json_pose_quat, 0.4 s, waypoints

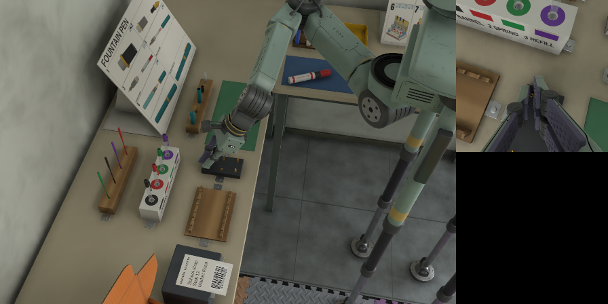R 633 235 823, 43 25 -87, 50 -86 0, 4. Camera 273 958 1865, 24 -58 -78, -93 -38 0
{"arm": {"position": [0.633, 0.235, 0.823], "rotation": [0.068, -0.932, -0.252, -0.250], "gripper": 0.004}}

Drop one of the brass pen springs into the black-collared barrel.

{"arm": {"position": [0.633, 0.236, 0.829], "gripper": 0.000}}
